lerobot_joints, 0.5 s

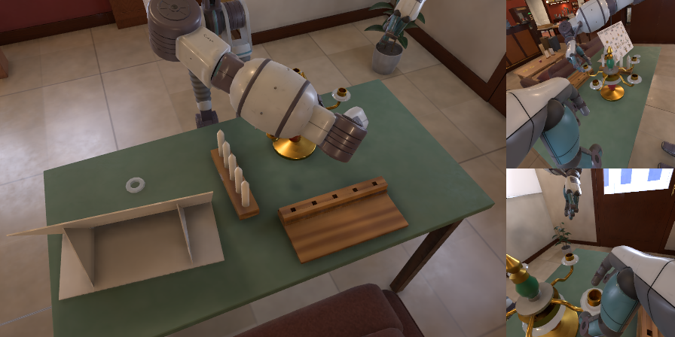R joints 86 4 -96 47 134 -84 -53, 642 148 187, -59 -11 -80, -18 98 0, 36, tips 22 19 147, 22 95 148, 9 55 80. L joints 89 103 -98 119 122 -47 -37, 388 447 262, -22 -26 -94, -78 63 0, 40, tips 22 -16 146, 22 -99 147, 8 -54 93. Torso joints 550. Base. Camera 1267 -291 941, -58 20 -79, 32 95 0
{"right_j1.pos": 85.9, "right_j2.pos": 4.1, "right_j3.pos": -95.7, "right_j4.pos": 46.6, "right_j5.pos": 133.9, "right_j6.pos": -83.8, "right_j7.pos": -53.4, "right_grip.pos": 31, "right_thumb_x.pos": 21.7, "right_thumb_y.pos": 18.6, "right_thumb_z.pos": 147.1, "right_index_x.pos": 22.2, "right_index_y.pos": 95.3, "right_index_z.pos": 147.6, "right_middle_x.pos": 8.7, "right_middle_y.pos": 55.4, "right_middle_z.pos": 79.7, "left_j1.pos": 89.0, "left_j2.pos": 102.6, "left_j3.pos": -98.4, "left_j4.pos": 119.1, "left_j5.pos": 122.5, "left_j6.pos": -47.2, "left_j7.pos": -36.6, "left_grip.pos": 34, "left_thumb_x.pos": 21.6, "left_thumb_y.pos": -16.4, "left_thumb_z.pos": 145.6, "left_index_x.pos": 21.8, "left_index_y.pos": -99.4, "left_index_z.pos": 147.0, "left_middle_x.pos": 8.4, "left_middle_y.pos": -54.2, "left_middle_z.pos": 92.7, "t1.pos": 549.5, "forward.pos": 0.0, "left.pos": 0.0, "turn_left.pos": 0.0}

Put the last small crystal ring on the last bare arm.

{"right_j1.pos": 88.4, "right_j2.pos": 16.0, "right_j3.pos": -96.0, "right_j4.pos": 59.5, "right_j5.pos": 135.8, "right_j6.pos": -78.5, "right_j7.pos": -47.6, "right_grip.pos": 33, "right_thumb_x.pos": 21.7, "right_thumb_y.pos": 16.5, "right_thumb_z.pos": 146.0, "right_index_x.pos": 22.2, "right_index_y.pos": 98.3, "right_index_z.pos": 147.6, "right_middle_x.pos": 8.8, "right_middle_y.pos": 54.0, "right_middle_z.pos": 91.3, "left_j1.pos": 89.0, "left_j2.pos": 102.6, "left_j3.pos": -98.4, "left_j4.pos": 119.1, "left_j5.pos": 122.5, "left_j6.pos": -47.2, "left_j7.pos": -36.6, "left_grip.pos": 34, "left_thumb_x.pos": 21.6, "left_thumb_y.pos": -16.3, "left_thumb_z.pos": 145.5, "left_index_x.pos": 22.2, "left_index_y.pos": -99.8, "left_index_z.pos": 147.8, "left_middle_x.pos": 8.4, "left_middle_y.pos": -54.2, "left_middle_z.pos": 92.8, "t1.pos": 549.6, "forward.pos": 0.0, "left.pos": 0.0, "turn_left.pos": 0.0}
